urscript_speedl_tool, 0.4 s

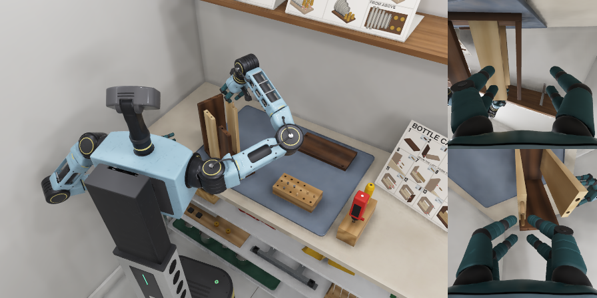R -44 950 1256, -30 87 39, -86 -6 -51, 15, tips 18 -16 131, 19 16 131, -19 15 131, -19 -16 131. L -299 1174 1220, 85 0 53, -53 0 85, 86, tips 19 51 131, 19 -51 131, -19 -51 131, -19 51 131. Base. Camera 1291, -6 71 71, 100 8 0

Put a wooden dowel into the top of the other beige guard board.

speedl(in_tool([0.135, -0.037, -0.028, 0.08, 0.00, 0.11]), a=5) # right
rq_move(216) # right
set_thumb([0.000, -0.002, 0.002]) # right
set_index([0.000, 0.003, 0.000]) # right
set_middle([0.000, 0.005, 0.003]) # right
set_ring([0.000, -0.004, 0.001]) # right
speedl(in_tool([0.000, 0.001, -0.001, 0.00, 0.00, 0.00]), a=5) # left
rq_move(58) # left
set_thumb([0.000, 0.000, 0.000]) # left
set_index([0.000, 0.000, 0.000]) # left
set_middle([0.000, 0.000, 0.000]) # left
set_ring([0.000, 0.000, 0.000]) # left
set_base([0.000, 0.000, 0.000])
